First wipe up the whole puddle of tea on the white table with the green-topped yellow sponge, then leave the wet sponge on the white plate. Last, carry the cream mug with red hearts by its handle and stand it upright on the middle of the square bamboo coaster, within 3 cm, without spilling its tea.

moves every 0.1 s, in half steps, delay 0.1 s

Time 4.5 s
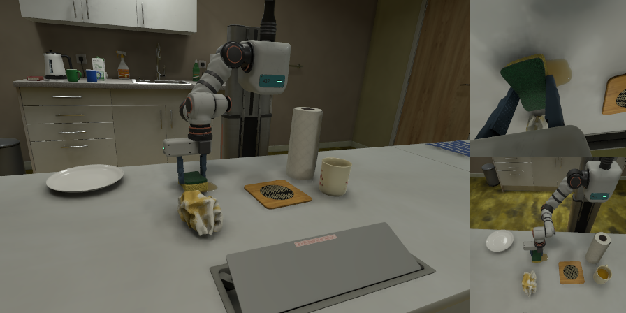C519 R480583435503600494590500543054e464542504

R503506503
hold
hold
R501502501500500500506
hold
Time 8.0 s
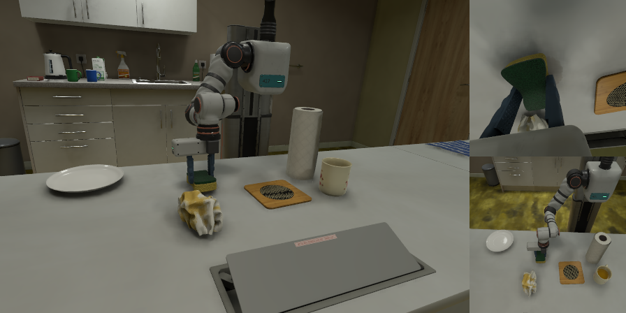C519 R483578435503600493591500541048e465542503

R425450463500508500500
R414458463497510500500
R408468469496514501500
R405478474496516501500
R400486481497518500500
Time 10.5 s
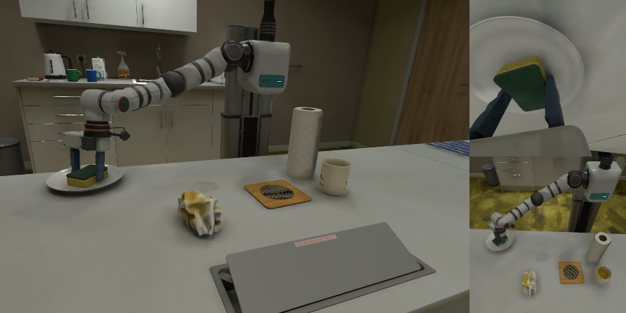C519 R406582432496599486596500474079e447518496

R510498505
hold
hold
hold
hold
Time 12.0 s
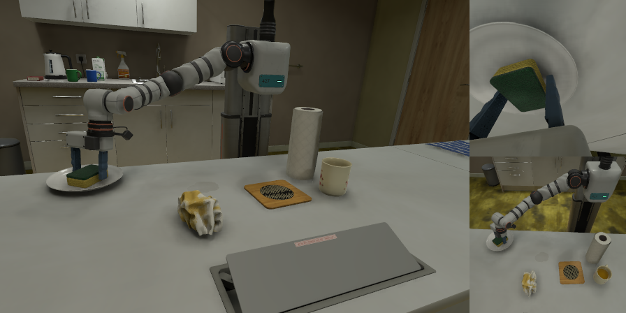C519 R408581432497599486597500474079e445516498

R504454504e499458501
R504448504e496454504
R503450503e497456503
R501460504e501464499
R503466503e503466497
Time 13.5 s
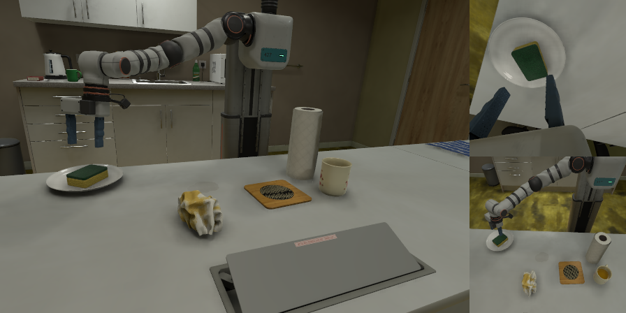C519 R408558432497599486597499474079e446493498

R510498499499492501500
R520498489496486501500
R538500473493478501500
R557500461493470501497
R569500454491464503500
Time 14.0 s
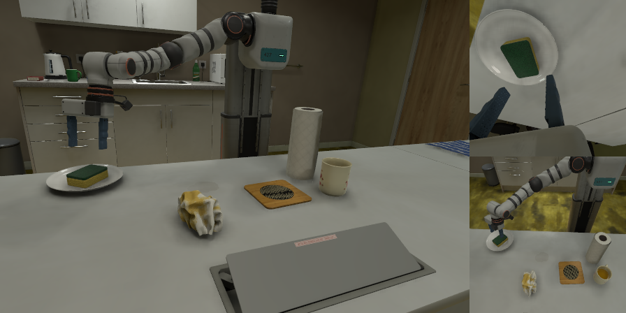C519 R415558427499598482600500491079e447495497

R575502454490464501500
R578502457490464498496
R579500459489464497496
R580500463489464497500
R580500469492466497497
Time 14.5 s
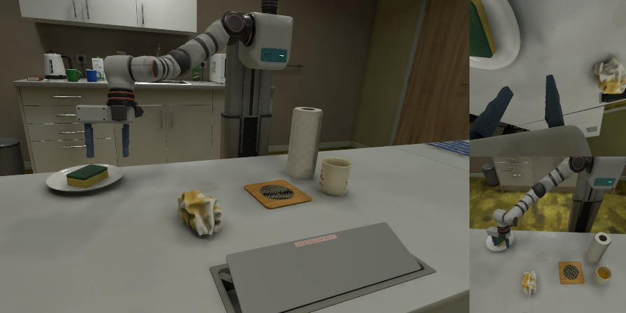C519 R436559415507596474597500526072e454502494

R582500470492466497500
R583498475490464495496
R583498477490464495500
R581498482492464494496
R583496486492464494500
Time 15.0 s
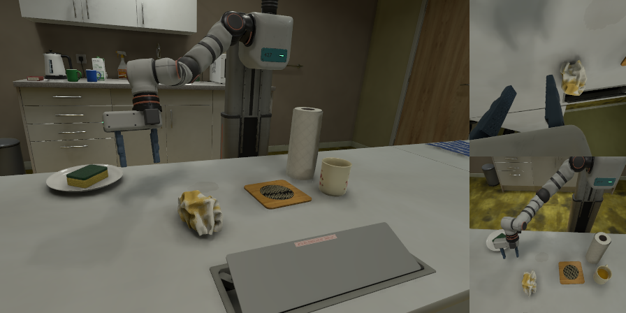C519 R458559407520594471582500557061e463506490

R582496489492466494496
R582496491493466493500
R584496496493464493495
R584496499493464493500
R582496503495466491495
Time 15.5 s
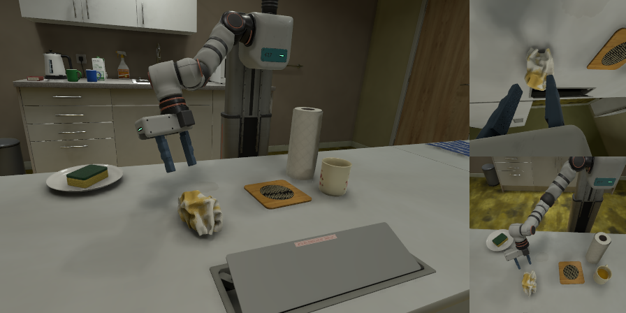C519 R481558405535590475558500581052e472509487

R583496507495466491500
R583494510495464491495
R582494514497464491500
R581494517497464491494
R583494521497464491500
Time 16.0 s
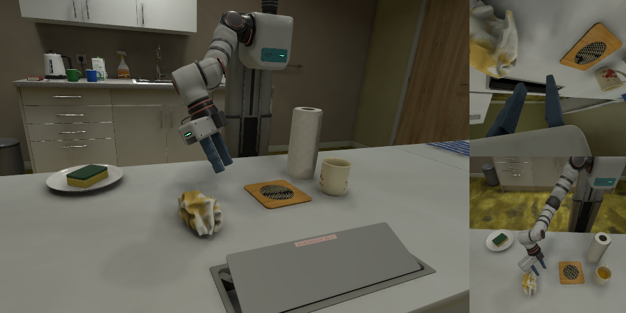C519 R504558408549586486527500596036e482510484

R583492524499464490494
R581492528499466490500
R581492531499466490494
R579492535500464489500
R579492538502464490493
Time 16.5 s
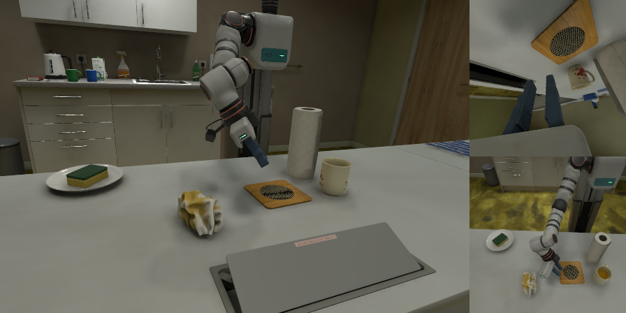C519 R526556415559581504493500600024e493510482

R581492542502464490500
R580492548502464490494
R579492552502464490500
R577492556503466492496
R580492562503466492500
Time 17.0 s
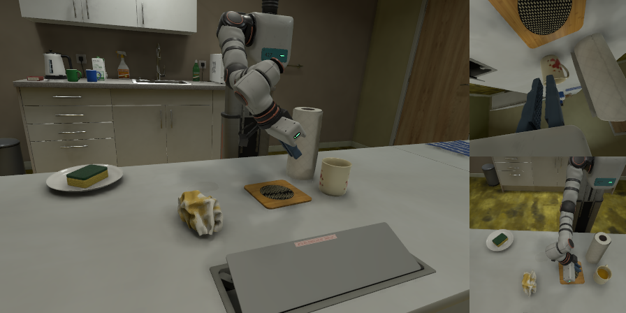C519 R548554428560575526460500592004e506509482

R580494565504466493495
R571498562504468493500
R560500556503474494500
R540500540503484497500
R522500523501492499500
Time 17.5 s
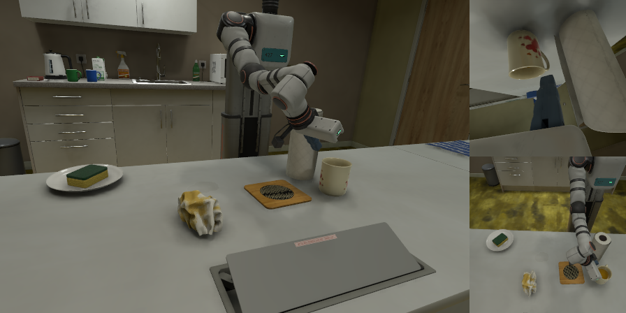C519 R565554443554571544437500578000e518508485

R512500513
R507500507
R504498504501500499500
hold
hold
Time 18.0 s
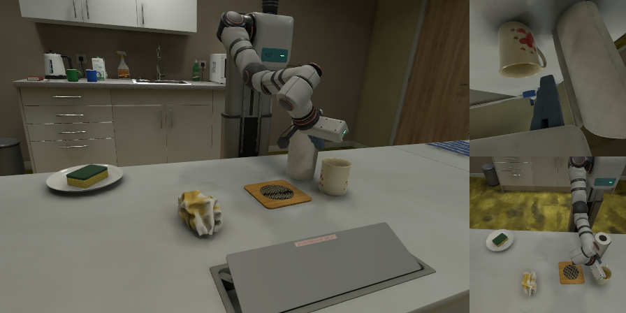C519 R567554445554570546436500577000e519508485

hold
hold
hold
R499500501
hold
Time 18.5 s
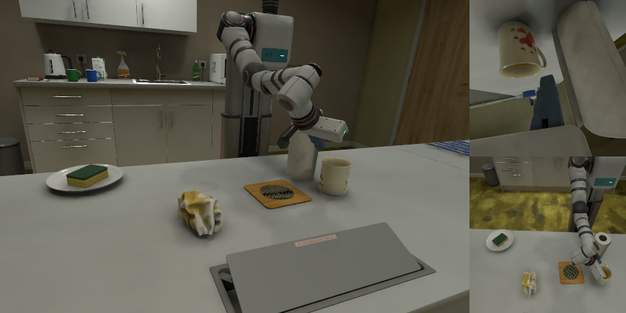C519 R567554445555570546436500577000e519508485

hold
hold
R515502510499498501500
R533504521
R553506533500498500500
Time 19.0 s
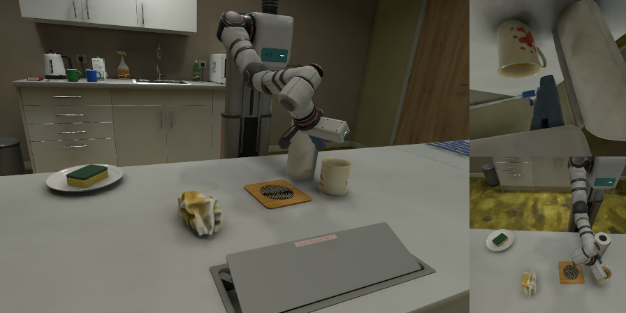C519 R570555447554571546435500576000e521508487

R564508539500496500500
R562518540500496500500
R554526534499496499500
R543534526
R529536517
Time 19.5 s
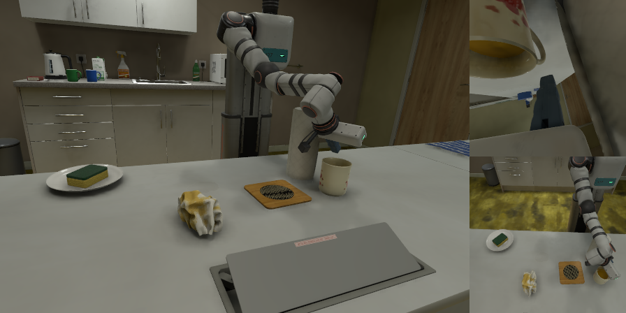C519 R585561456553570548433500574000e529505490

R515536510
R504530507499500501500
R487516498
R472506488
R462502486
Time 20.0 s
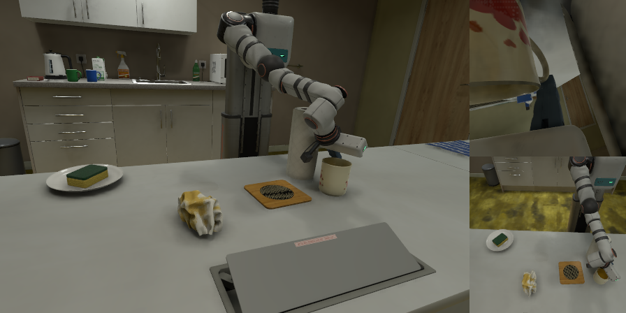C519 R584567456552571548433500574000e530501487

R460500483
R461500482
R462500480500502500500
R462500480500506500500
R465500478500510500500
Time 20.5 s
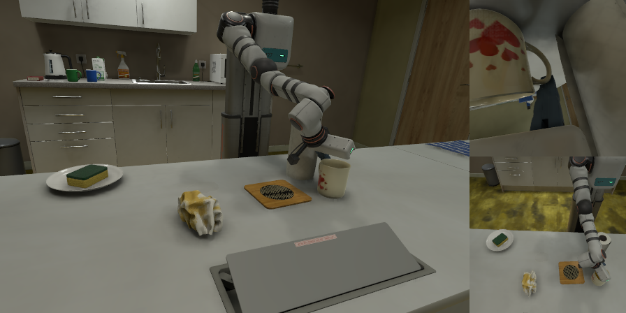C519 R574567450553571547434500575000e523505486

R467500476500514500500
R468500475500516500500
R470500473500518500500
R473498474500522500500
R475500477499524501500
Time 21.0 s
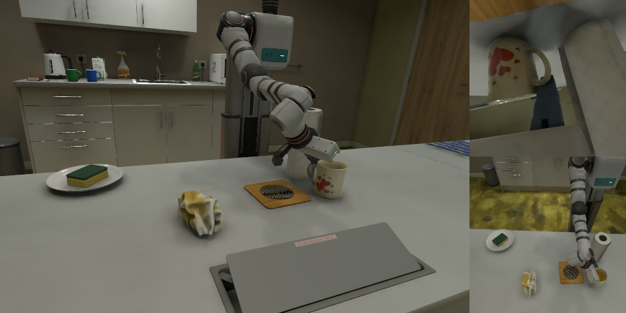C519 R565567443561570537448500585000e516510486

R478500479500526500500
R484500485500522500500
R489498491500516500500
R492488494499514501500
R492474500500516503500
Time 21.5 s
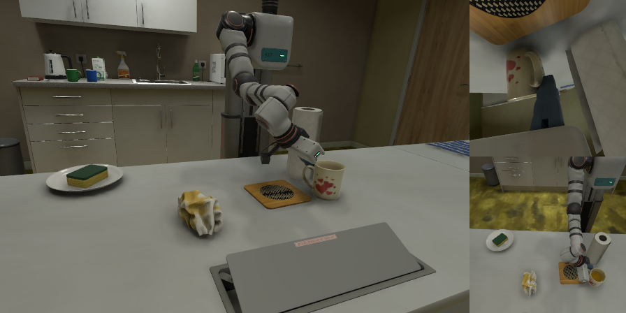C519 R560567438566571525465500594000e510517491

R487468504500522503500
R481468504498528504500
R479480504500530506500
R476494503500532506500
R474502502500534506500
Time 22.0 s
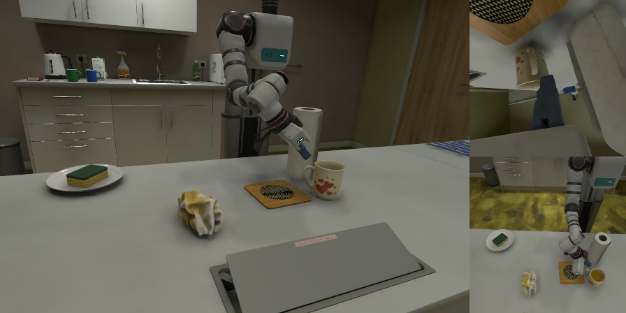C519 R555560438567574506491500600000e504525502

R474502502501534507500
R476502501501532507500
R479504501501528507527
R483504502500522506500
R489502502500514503538
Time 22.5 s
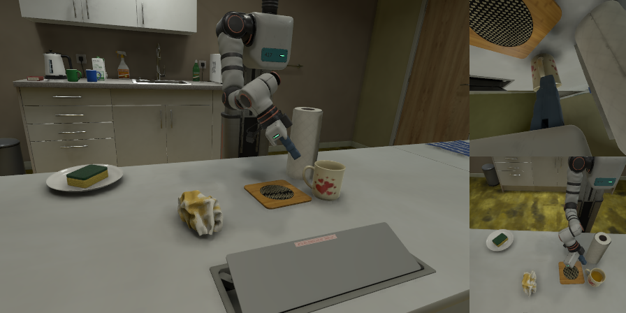C519 R548561438562578488519500598003e501530511

R496500501500508503500
R499500501
hold
R501500501500500500500
hold
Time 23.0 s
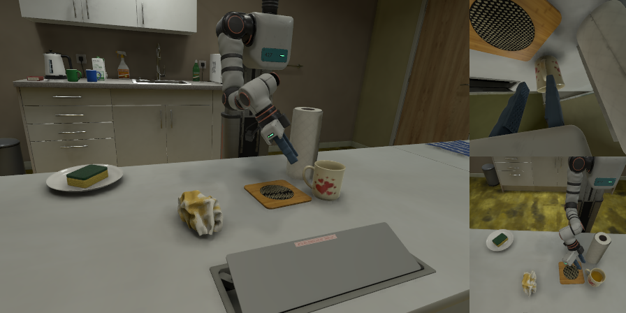C519 R547561438560578485523500597038e501530512

hold
R511516500500500500496
R523532498500502500490
R534544496
R540552493500502500497
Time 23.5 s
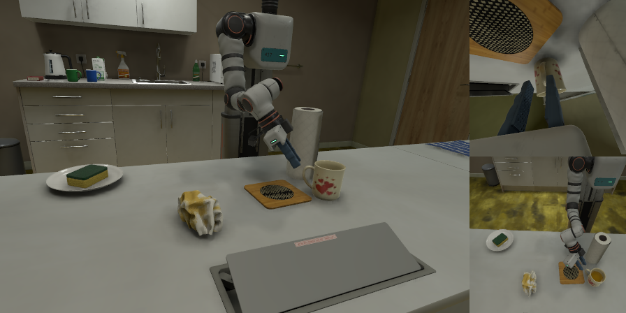C519 R552568438561578485524500597028e505530512

R534546490
R526534490
R514520492
R507510496
R503504497
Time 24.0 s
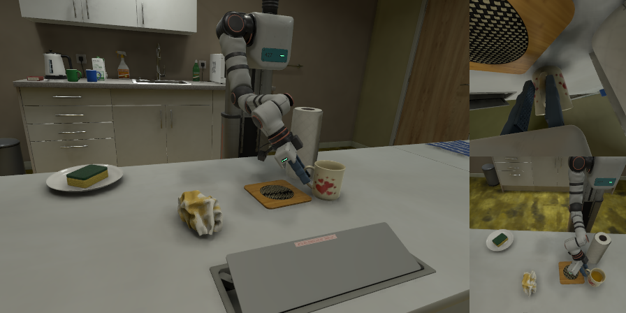C519 R557576435561578485524499597026e510528510

R503500500499500501497
R501498501499500501497
R501498501500500500474
hold
R500500500
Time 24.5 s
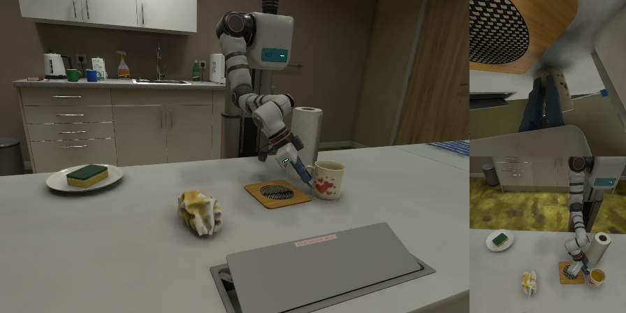C519 R558576435560578485524500597009e510528509

hold
hold
hold
hold
hold
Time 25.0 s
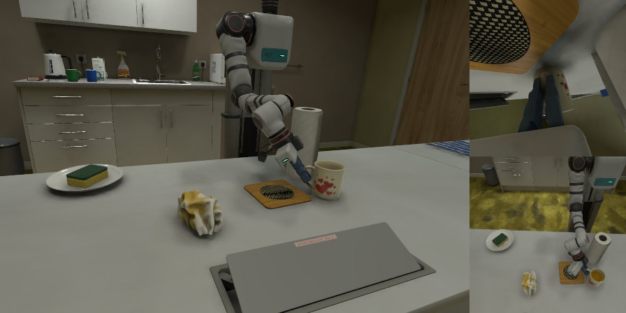C519 R557576435560578485524500597009e510528509

R503502500
hold
hold
R501490501
R499478501
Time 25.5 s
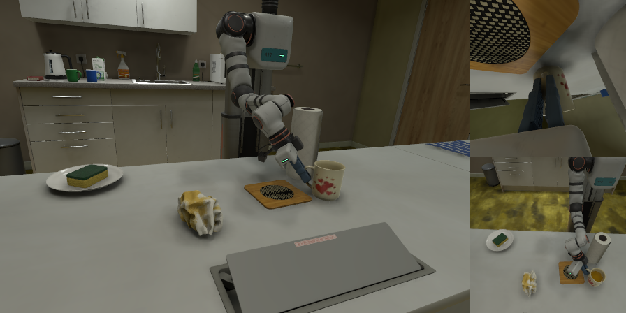C519 R557576435560579485525500597009e510528509

R492464500
R479456501
R465460500
R452466498
R436478499
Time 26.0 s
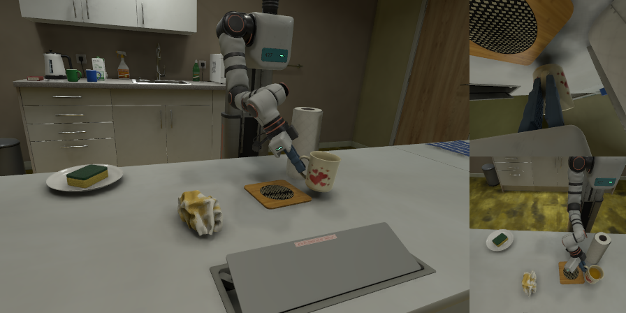C519 R550567434560579485525500597009e504529509

R424488500499502499500
R418498500
R419504501
R431510502
R445514502
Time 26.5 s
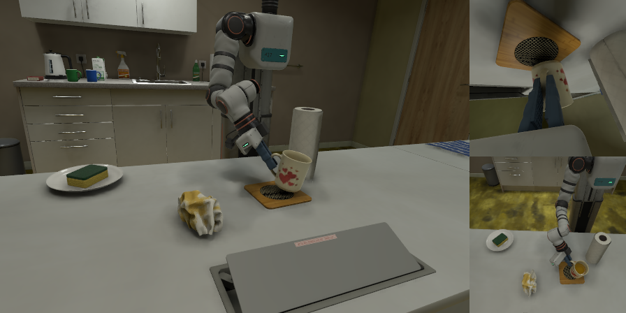C519 R528568433560579485525500597009e483528509

R465518503
R480516502499502499500
R490510504
R494506503
hold
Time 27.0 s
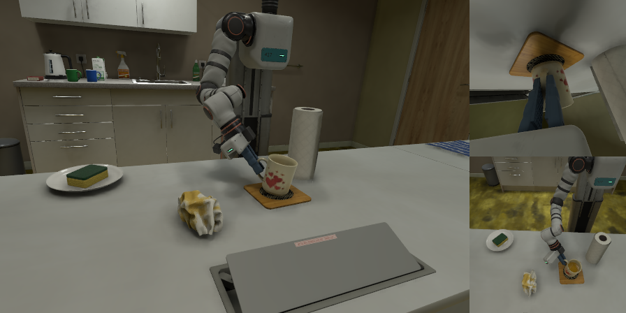C519 R523571434561578484526500597009e477526510

hold
hold
hold
hold
hold
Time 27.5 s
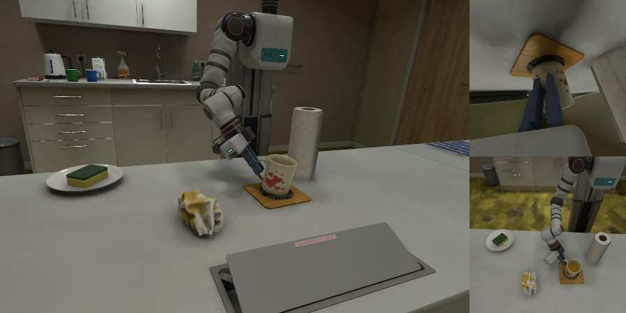C519 R523571434561578484526500597009e477527510

hold
R501508501
R501516501
R500520500
R500518500
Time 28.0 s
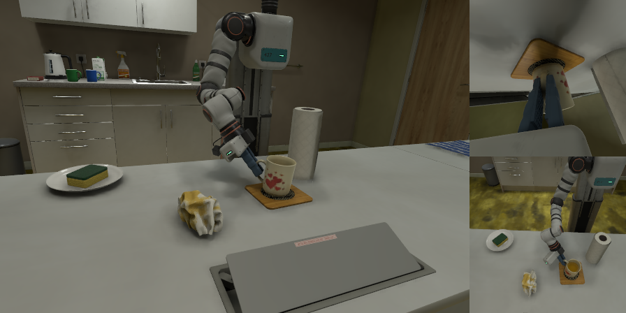C519 R522574434561578484526500597009e478527510

R501512501
hold
hold
R500498500500500500500
hold
